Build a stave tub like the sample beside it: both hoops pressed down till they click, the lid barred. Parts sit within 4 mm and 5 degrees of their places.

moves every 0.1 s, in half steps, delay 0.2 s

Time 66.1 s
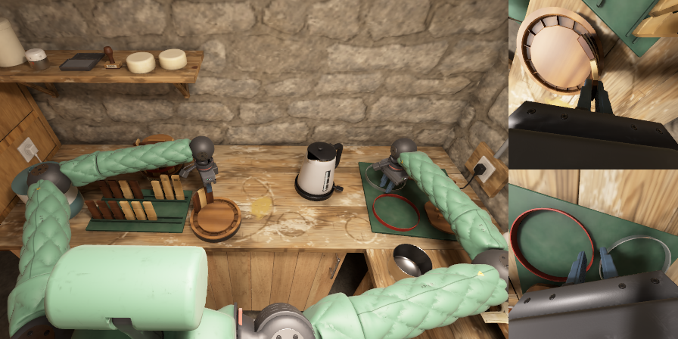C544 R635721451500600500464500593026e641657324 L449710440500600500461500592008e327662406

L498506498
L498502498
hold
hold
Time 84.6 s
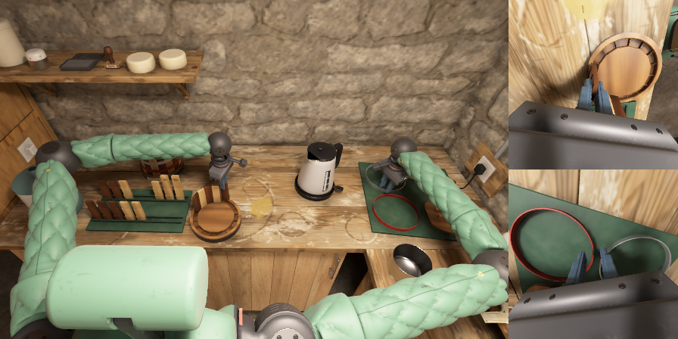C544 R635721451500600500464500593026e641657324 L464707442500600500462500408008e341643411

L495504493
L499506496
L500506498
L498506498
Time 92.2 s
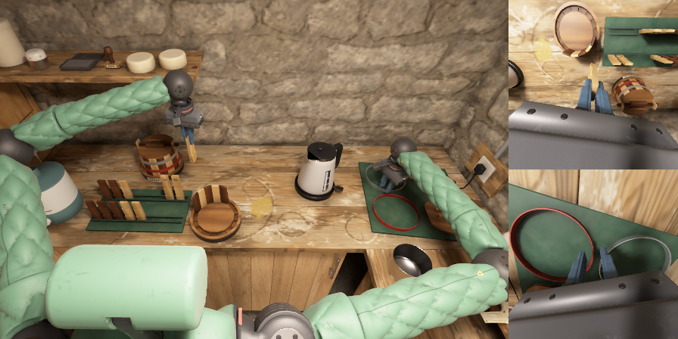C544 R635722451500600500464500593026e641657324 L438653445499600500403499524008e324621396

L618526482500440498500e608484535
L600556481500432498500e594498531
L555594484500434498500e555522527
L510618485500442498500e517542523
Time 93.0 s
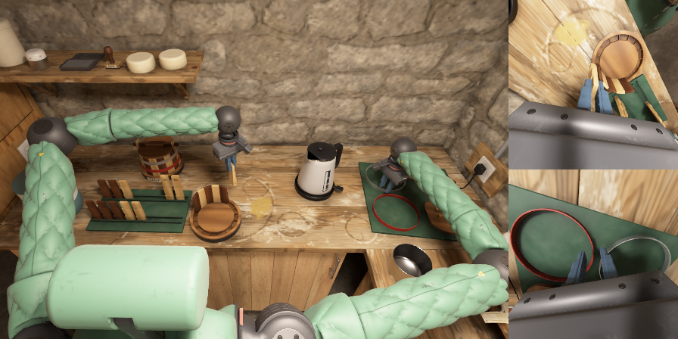C544 R634721451500600500464500593026e641657324 L473683439500600500423500436008e350619407

L494572489
L493554491
L495528495
L494514497
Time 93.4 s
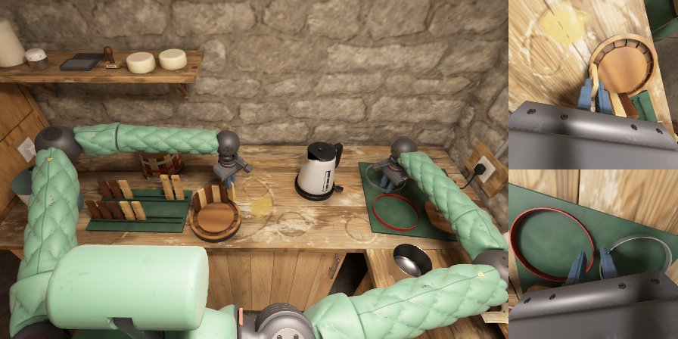C544 R635722451500600500464500593026e641657324 L472704437500600500429500429008e349628410

L496504497
hold
hold
hold
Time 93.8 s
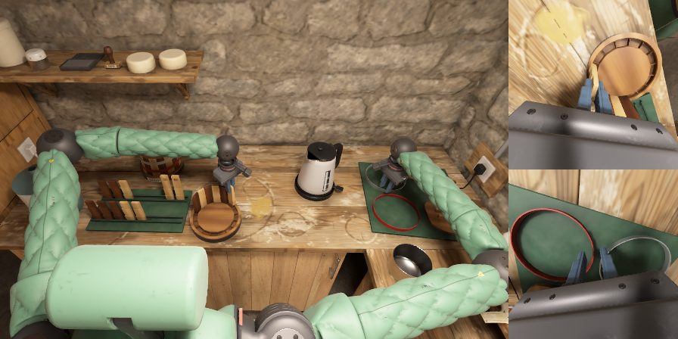C544 R634721451500600500464500593026e641657324 L471707437500600500429500429008e349631410

L495500495
L493502493
L491502493
L491502493
L495504495
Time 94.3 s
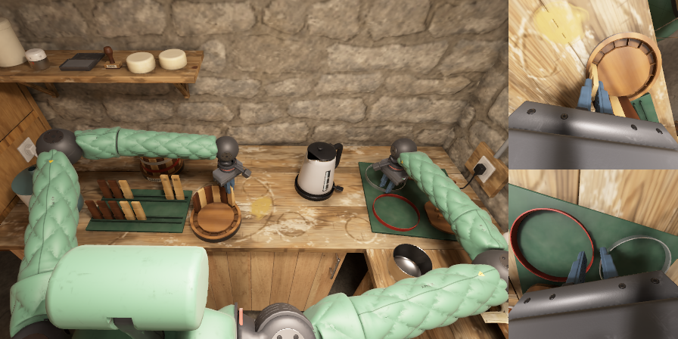C544 R635722451500600500464500593026e641657324 L471708437500600500429500430008e348631410

L498506498
L498506498
L498506498
L498506498
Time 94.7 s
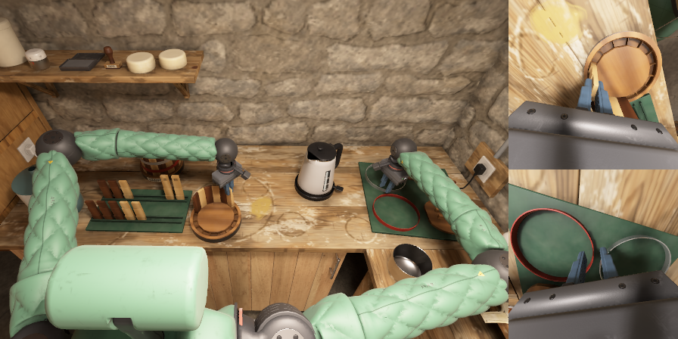C544 R634721451500600500464500593026e641657324 L470709436500600500429500430008e348632410

L498506498
L498506498
L498506498
hold
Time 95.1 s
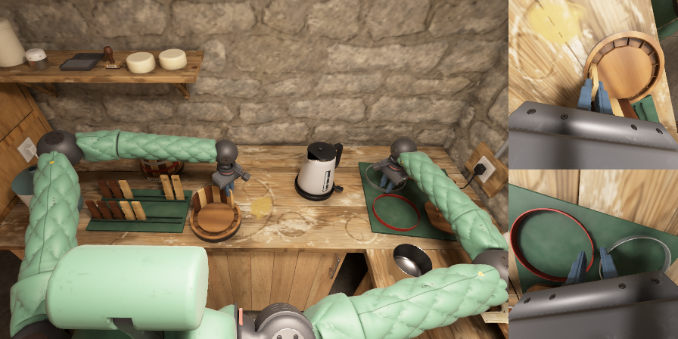C544 R634721451500600500464500593026e641657324 L470711436500600500429500430008e348633411

hold
L499498496500500500514
hold
hold
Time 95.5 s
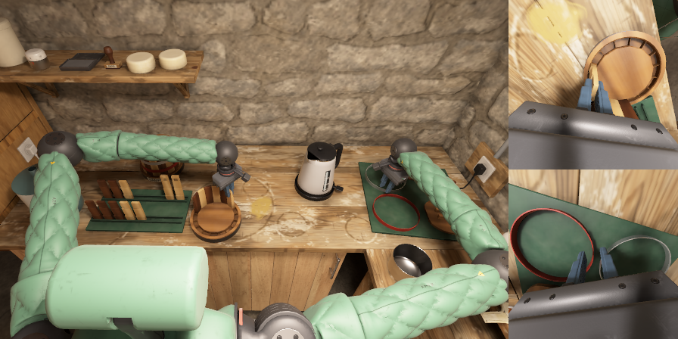C544 R635721451500600500464500593026e641657324 L470712436500600500429500430008e348634411

hold
hold
hold
hold
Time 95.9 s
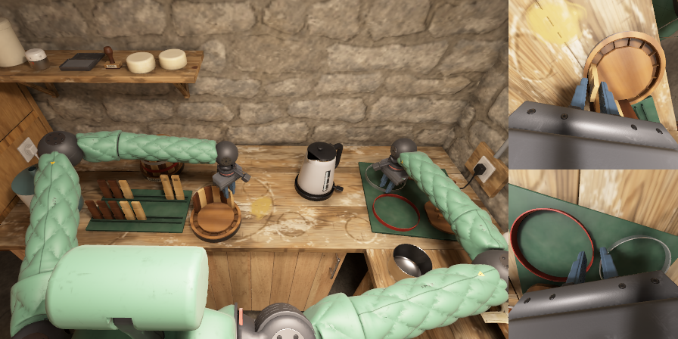C544 R635721451500600500464500593026e641657324 L470712436500600500429500430022e348634411

hold
L496470497e510486500
L492440497500504500500
L470420495502532498500
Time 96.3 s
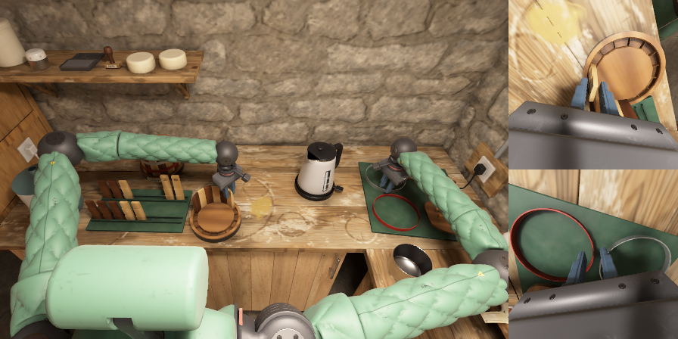C544 R635721451500600500464500593026e641657324 L470712436500600500429499430022e348634411

L439418491500564500500
L399446488500578500500e418506469
L375480485500578500503e397522460
L365496483500578500500e392532453
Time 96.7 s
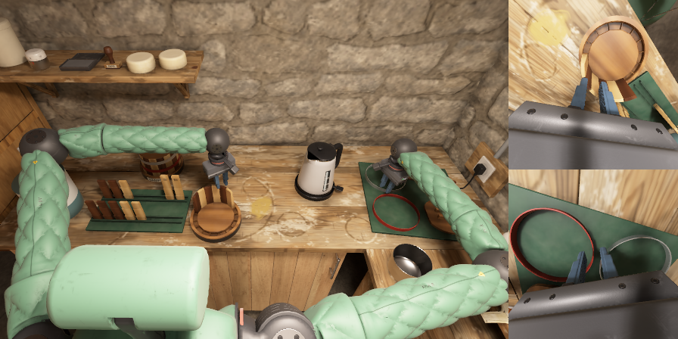C544 R635721451500600500464500593026e641657324 L461696435500600500410500456022e340628407

L363498485500578502500e391536447
L367498484500578502500e396536441
L365498483500578502500e397536434
L365498483500578502500e400534426
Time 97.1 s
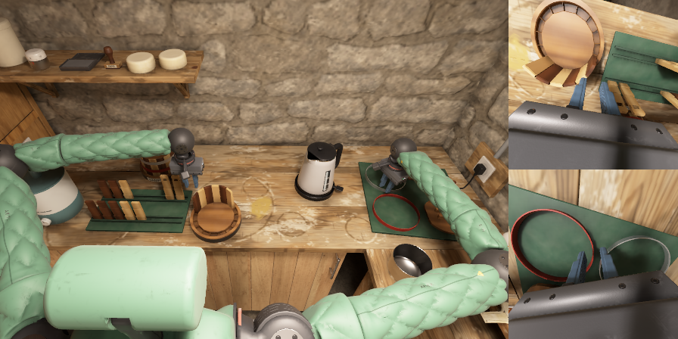C544 R634721451500600500464500593026e641657324 L432695432500600501401500512025e315633394

L363498483500578502500e407536421
L365498483498578500500e415536418
L361498485498580502503e415534410
L363498485500578502500e425532410
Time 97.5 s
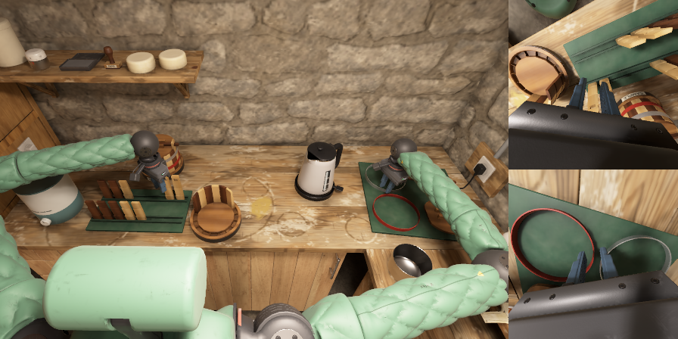C544 R634721451500600500464500593026e641657324 L403695428500600501424500565025e291640376

L367498484500576500500e431532407
L373500485500574500500e441532410
L383504486500570502500e452530420
L417518489500548502500e470524447
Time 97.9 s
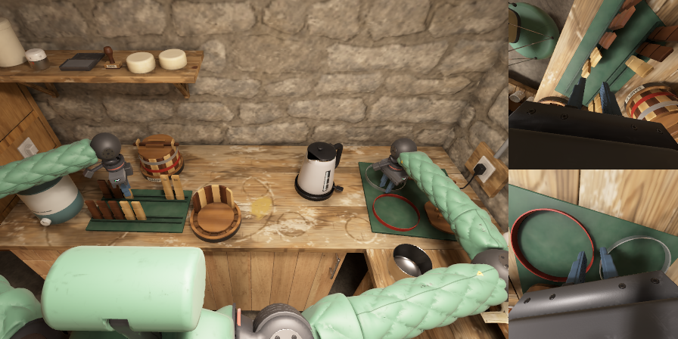C544 R634721451500600500464500593026e641657324 L377695425501600500466500594028e272647353

L457530493500524500500
L486528498500510500500
L496516499
hold
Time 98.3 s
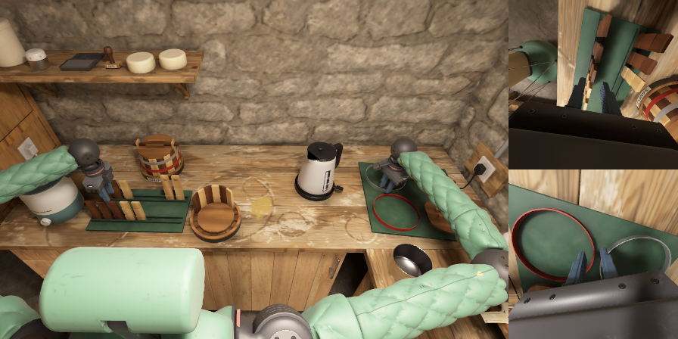C544 R634721451500600500464500593026e641657324 L359700423501600500503500600028e264652339

hold
hold
L496520497502500500496
L498542498502500502492
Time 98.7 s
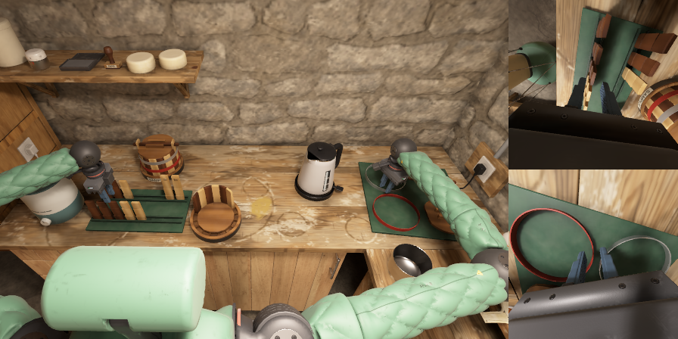C544 R634722451500600500464500593026e641657324 L359701423500600500503500600028e264653338

L498550498
L498546498
L496534497
L499522496
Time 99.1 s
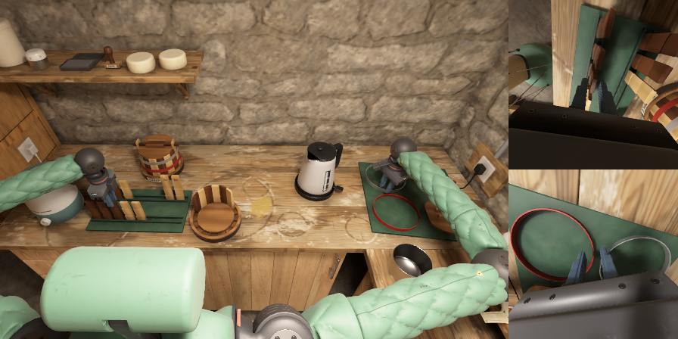C544 R634721451500600500464500593026e641657324 L359710423499600500503500600020e264656339

L498508498
L498500498
L498498498
L498498498500500500480
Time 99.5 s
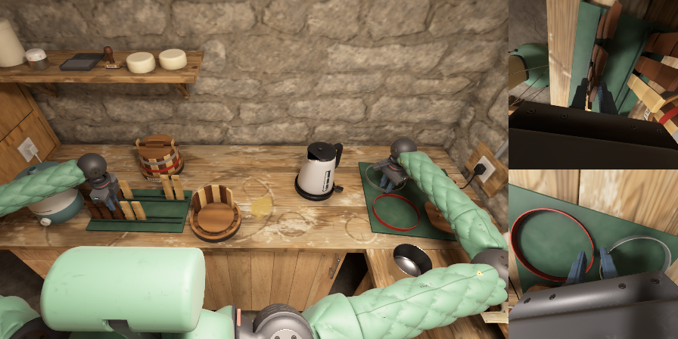C544 R634721451500600500464500593026e641657324 L359714423499600500503500600020e264658339

hold
hold
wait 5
L498472498e505484509
L498440498500496498500
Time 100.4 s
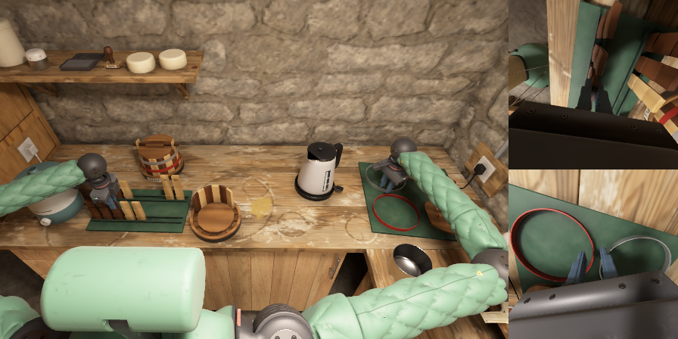C544 R634721451500600500464500593026e641657324 L359714423499600500503500600008e264658339

L498406498500484498500
L498384498500470500500
L500372498500460500500e513456518
L508370499500456500500e518448525
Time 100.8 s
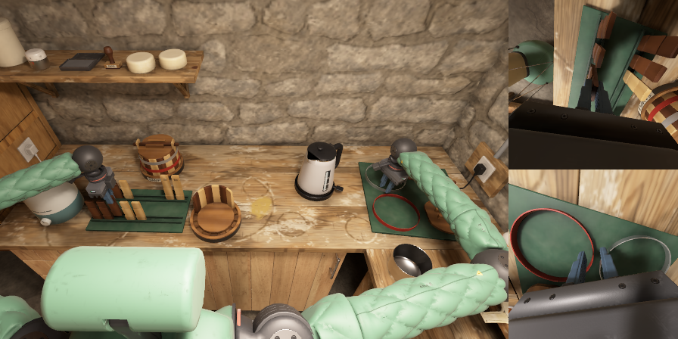C544 R634721451500600500464500593026e641657324 L359703423500600500498500600008e264654338

L540390500500454500500e531448547
L576414504500448500500e546448572
L604452506500450500500e557452588
L622482507500456500500e566456595
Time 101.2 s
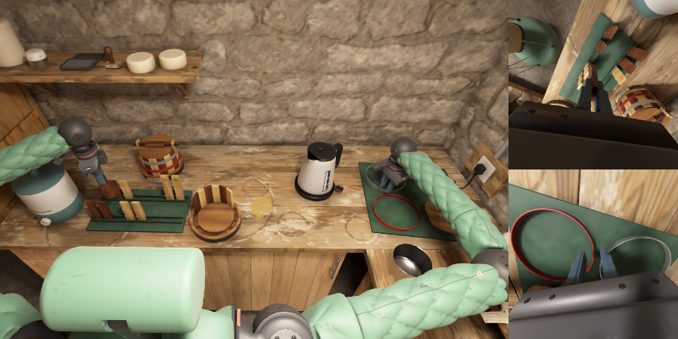C544 R634721451500600500464500593026e641657324 L363677423500600501466499594008e267643342

L626498507500458498500e574462596
L629498506500458498500e582464598
L627498505500458498500e589464595
L629498506500458498500e599464594
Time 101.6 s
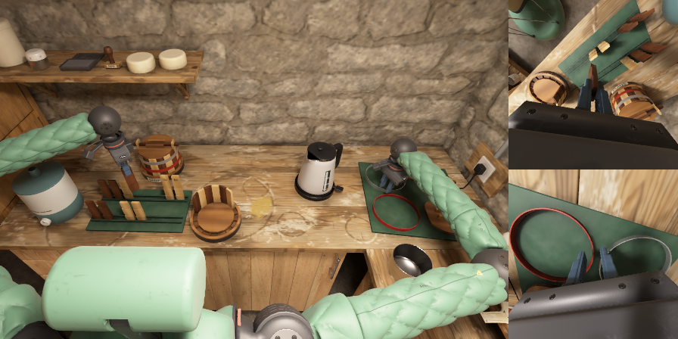C544 R635722451500600500464500593026e641657324 L388671425499600500436499577008e281633361

L631498506500458498500e602464588
L627498505500458498500e607466581
L631498506500458498500e613468578
L629496506502458498500e618472573
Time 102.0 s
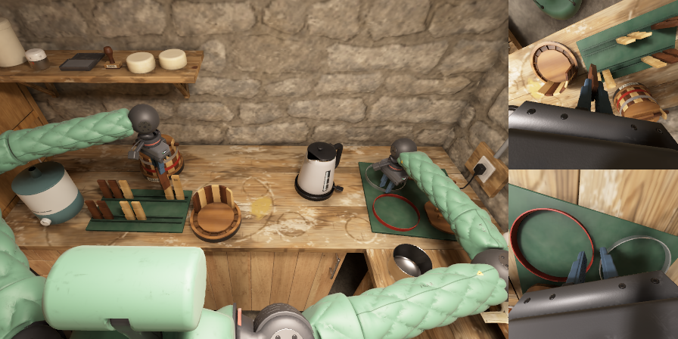C544 R635722451500600500464500593026e641657324 L416671427499600500415499553008e300624379

L629496506502458498500e620470565
L624498507500458498500e623472557
L626498507500458498500e629476554
L627500505502456498500e630482548
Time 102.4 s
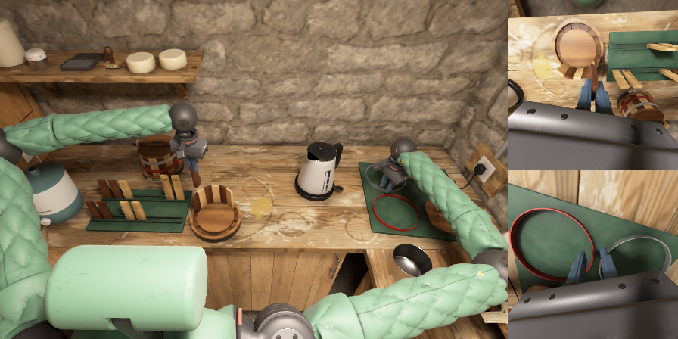C544 R635722451500600500464500593026e641657324 L445671429499600500403499524008e323616394

L617522504502452498500e625490541
L595552502500448498500e606506536
L549586497500452498500e564526530
L505612493500460498500e526544526
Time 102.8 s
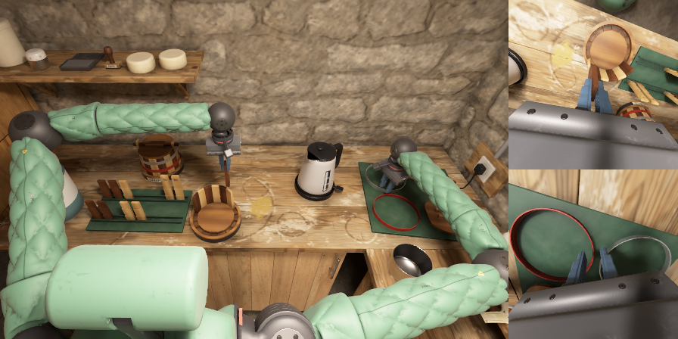C544 R635722451500600500464500593026e641657324 L473673431499600500400499490008e349610403

L479608493500476498500e505550521
L477590492
L485566492
L493546495
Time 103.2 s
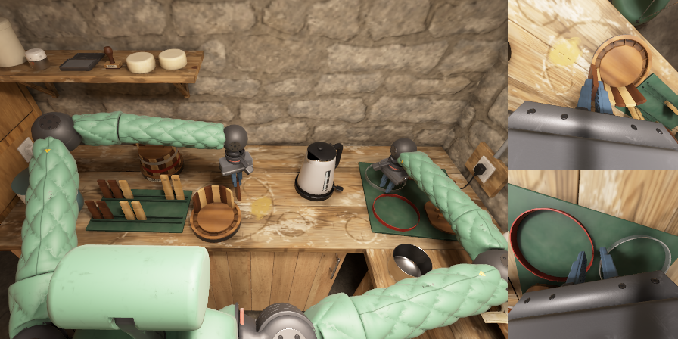C544 R634721451500600500464500593026e641657324 L478694431500600500407500462008e355616407

L495528495
L495514495
hold
hold
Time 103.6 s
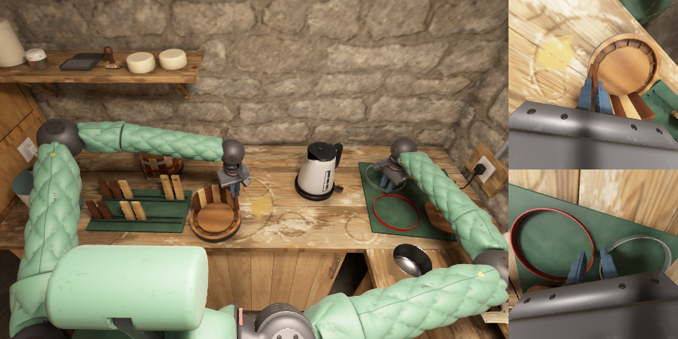C544 R635722451500600500464500593026e641657324 L476706430500600500408500462008e354622409

hold
hold
hold
L496500497
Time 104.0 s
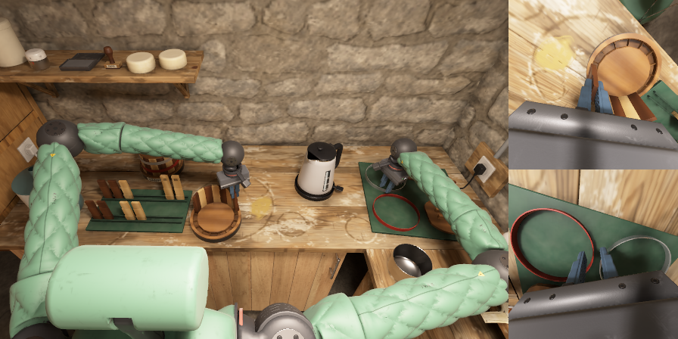C544 R634721451500600500464500593026e641657324 L476707430500600500408500462008e354622409

L492502497
L490502497
L491502495
L495504495
L498506498
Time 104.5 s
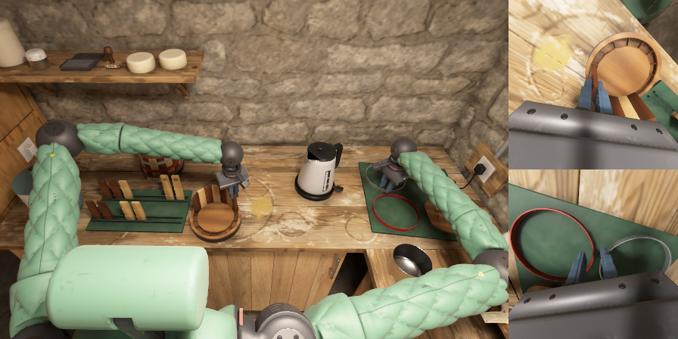C544 R635721451500600500464500593026e641657324 L475708430500600500408500462008e353623409

L498508498
L498506498
L498506498
L498506498
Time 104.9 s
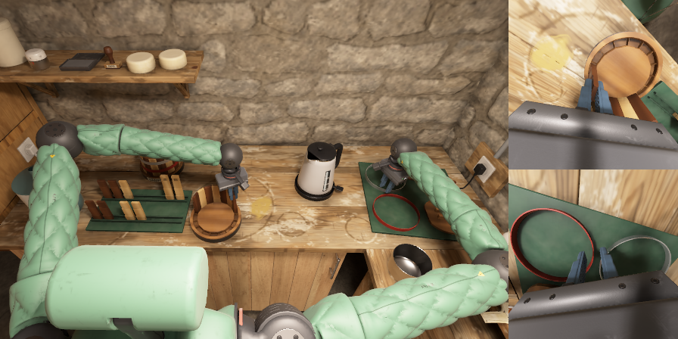C544 R635721451500600500464500593026e641657324 L475709429500600500408500462008e353624410

L498506498
L498506498
Le513506506
hold
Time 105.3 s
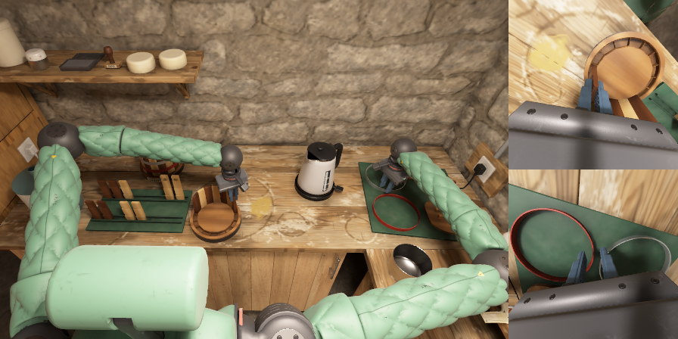C544 R634721451500600500464500593026e641657324 L475712429500600500408500462008e353625410

hold
hold
L498498498500500500514
hold
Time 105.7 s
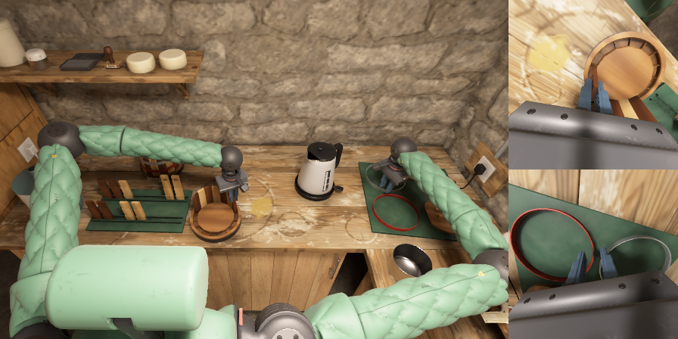C544 R635721451500600500464500593026e641657324 L475712429500600500408500462008e353625410

hold
hold
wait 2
L496470497
L496440497500504500500
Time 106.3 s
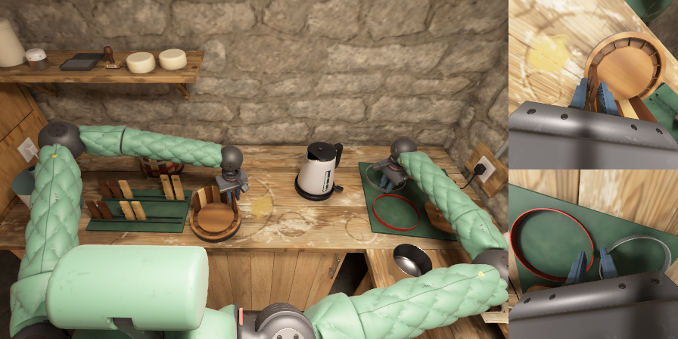C544 R635721451500600500464500593026e641657324 L475712429500600500408500462022e353625410

L488418500500532500500e493480491
L477416505500562500500e481490491
L458426512500578500500e467504491
L440440519500586500503e453516491
